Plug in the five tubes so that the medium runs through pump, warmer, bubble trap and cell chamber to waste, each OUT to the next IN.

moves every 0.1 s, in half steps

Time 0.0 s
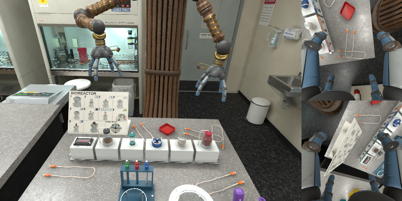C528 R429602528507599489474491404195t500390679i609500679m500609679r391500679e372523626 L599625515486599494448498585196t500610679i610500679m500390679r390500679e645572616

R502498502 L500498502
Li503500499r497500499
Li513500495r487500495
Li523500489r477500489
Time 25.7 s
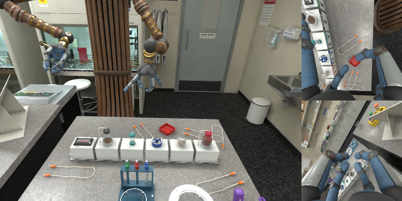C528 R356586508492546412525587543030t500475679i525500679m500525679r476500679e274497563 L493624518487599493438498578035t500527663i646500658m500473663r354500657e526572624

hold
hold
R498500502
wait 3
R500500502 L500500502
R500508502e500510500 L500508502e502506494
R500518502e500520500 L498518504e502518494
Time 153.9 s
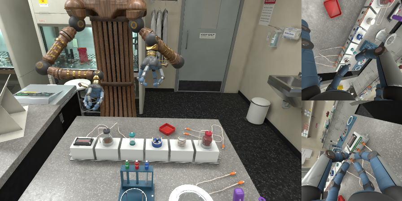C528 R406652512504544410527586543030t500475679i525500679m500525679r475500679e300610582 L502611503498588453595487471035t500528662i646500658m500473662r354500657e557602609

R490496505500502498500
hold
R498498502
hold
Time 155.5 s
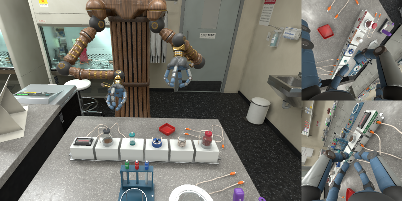C528 R449652512504544410528586543030t500475679i525500679m500525679r475500679e340610581 L547611502498588453595487471035t500528662i646500658m500473662r354500657e598602607

B500560500
B500561500
B501561499
B501560499
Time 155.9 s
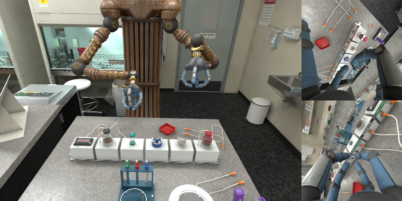C528 R476652511503544410528586543030t500475679i525500679m500525679r475500679e367610581 L574611501497588453595487471035t500528662i646500658m500473662r354500657e625602607

B500558500
B500555500
B500551500
B500547500
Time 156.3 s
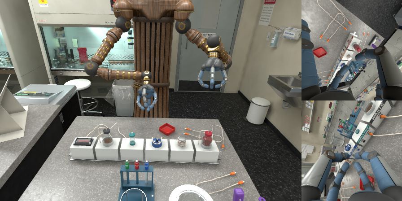C528 R500652510503544410528586543030t500475679i525500679m500525679r475500679e392610580 L598611500497588453595487471035t500528662i646500658m500473662r354500657e650602606

B500542500
B500537500
B500531500
B500524500
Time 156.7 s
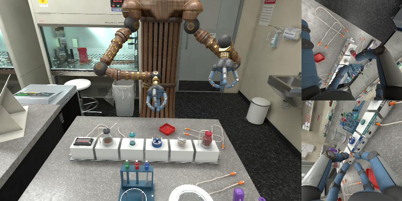C528 R514652510503544410528586543030t500475679i525500679m500525679r475500679e408610580 L612611500497588453595487471035t500528662i646500658m500473662r354500657e667602605

B500517500
B500511500
hold
hold
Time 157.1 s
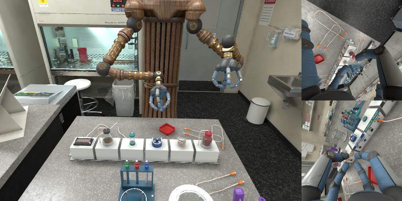C528 R520652510503544410528586543030t500475679i525500679m500525679r475500679e414610580 L617611500497588453595487471035t500528662i646500658m500473662r354500657e672602605

L498500500
L501508488502500500500
L504520472504500500500
L507532451508500500500
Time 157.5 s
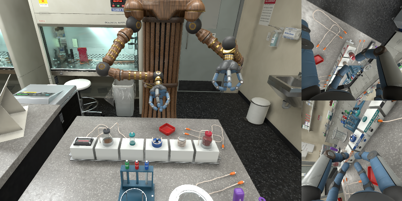C528 R519652510503544410528586543030t500475679i525500679m500525679r475500679e414610580 L618614495497589455595488470035t500528662i646500658m500473662r354500657e671601603

L506544439512500499500
L506554434516502499500
L504562434518502497500
L504570442520500497500
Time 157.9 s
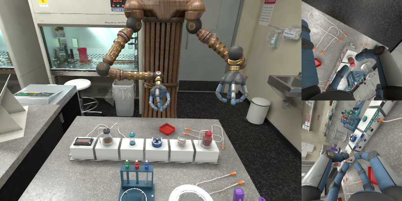C528 R519652510503544410528586543030t500475679i525500679m500525679r475500679e414610580 L620628480498595468594491468035t500528662i646500658m500473662r354500657e668598591

L503578450520500497500
L503582458520502497500
L502586468522502497500
L501590478520500499500e463494454
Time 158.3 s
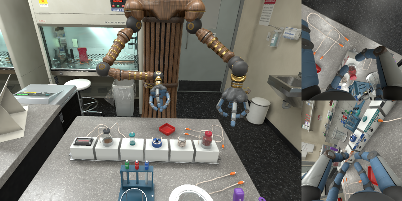C528 R519652510503544410528586543030t500475679i525500679m500525679r475500679e414610580 L621647472499599486594496466035t500528662i646500658m500473662r354500657e660595579

L499594488518500499500e464500462
L500594496518500497500
L498596500514500497500
L496594500508500498500
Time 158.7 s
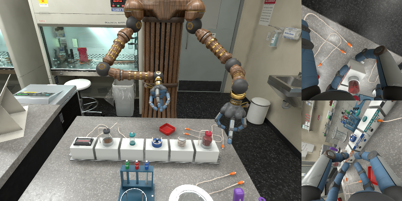C528 R519652510503544410528586543030t500475679i525500679m500525679r475500679e414610580 L621669471500600498594500465035t500528662i646500658m500473662r354500657e653597573

L496594502504500500500
L498592504502500500500
L500586504e472520494
L498572502e476516494
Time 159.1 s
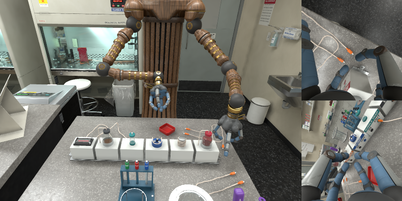C528 R519652510503544410528586543030t500475679i525500679m500525679r475500679e414610580 L621689471499600501594501465035t500528662i646500658m500473662r354500657e646602571

L498558502e478514493
L498544502e480510493
L496530502e482506495
L496514504
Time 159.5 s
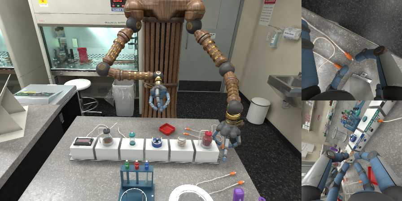C528 R519652510503544410528586543030t500475679i525500679m500525679r475500679e414610580 L621698471499600501594501465035t500528662i646500658m500473662r354500657e642604571

hold
hold
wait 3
L500496502
L502496502
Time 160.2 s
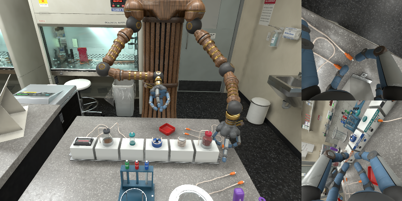C528 R519652510503544410528586543030t500475679i525500679m500525679r475500679e414610580 L621699471500600500594500465035t500528662i646500658m500473662r354500657e642605571

hold
hold
hold
L496506502500502498500t500495500m500504500
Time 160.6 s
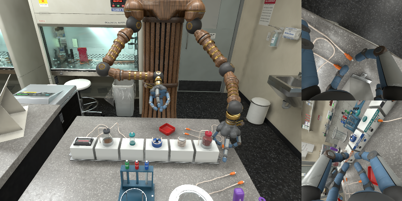C528 R519652510503544410528586543030t500475679i525500679m500525679r475500679e414610580 L621699471500600500594500465035t500527662i646500658m500473662r354500657e642605571

L494516504498504498500
L494518506498504500500m500504500
L498514504500504500500t500496500m500505500
L498510502t500496500m500505500
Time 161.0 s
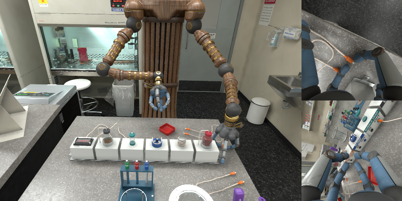C528 R519652510503544410528586543030t500475679i525500679m500525679r475500679e414610580 L621702471500600500593500462025t500522662i646500658m500477663r354500657e641606571

L498506502t500496500m500505500
Lt500496500m500505500
Lt500496500m500505500
Lt500495500m500505500
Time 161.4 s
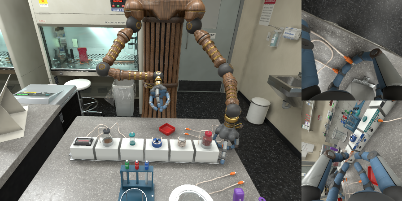C528 R519652510503544410528586543030t500475679i525500679m500525679r475500679e414610580 L621704471500600500593500462014t500517662i646500658m500483663r354500657e640606571

Lt500495500m500505500
Lt500495500m500505500
Lt500499499m500502498
L498496502t500497496i497500502m500507493r504500504
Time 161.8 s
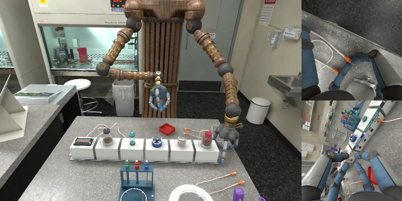C528 R519652510503544410528586543030t500475679i525500679m500525679r475500679e414610580 L621703471500600500593500462008t500513663i646500658m500486663r354500657e640606571

L498480504t500494493i493500506m500512489r507500506
L498458504t500493494i492500506m500512491r508500506
L498434502t500492494i492500506r508500506
L498418502500500502500i492500506r508500506
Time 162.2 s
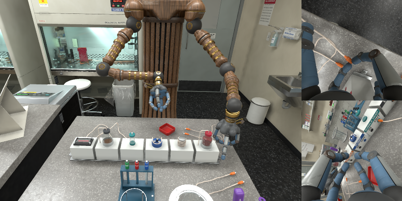C528 R519652510503544410528586543030t500475679i525500679m500525679r475500679e414610580 L621695471500600499593499462007t500513662i638500664m500487662r363500664e644605572

L494408506500498508500i492500505r508500505e530474500
L491406509501496514500i492500505r508500505
L491414511499492522500i492500505r508500505
L487428513500488530500i492500505r508500505
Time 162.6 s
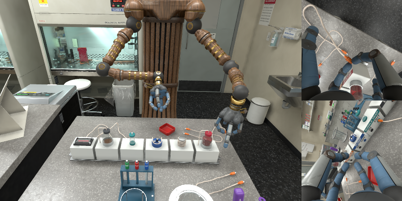C528 R519652510503544410528586543030t500475679i525500679m500525679r475500679e414610580 L619674473488599498594511467007t500513662i627500671m500487662r373500671e651602576

L483440517502488534500i492500505r509500505
L481446517502488536500i491500504r509500504
L479454517502488534500
L477460519504488534500i495500502r505500502
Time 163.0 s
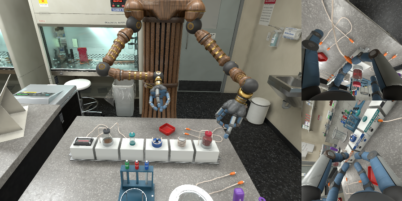C528 R519652510503544410528586543030t500475679i525500679m500525679r475500679e414610580 L614664476466594497591532475007t500513662i618500676m500487662r382500676e654605582

L475462522504488534500
L473466522504488534500e499518520
L473470522504488534500
L471474524506490534500
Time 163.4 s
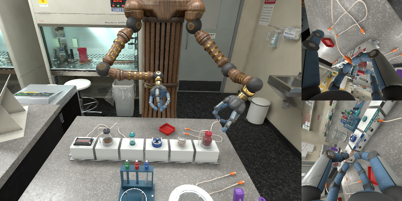C528 R519652510503544410528586543030t500475679i525500679m500525679r475500679e414610580 L607655480441581494581557485007t500513662i616500677m500487662r384500677e653610588

L470478526506490534500
L469480524506492534500
L468482526508492534500
L468484526508492534500
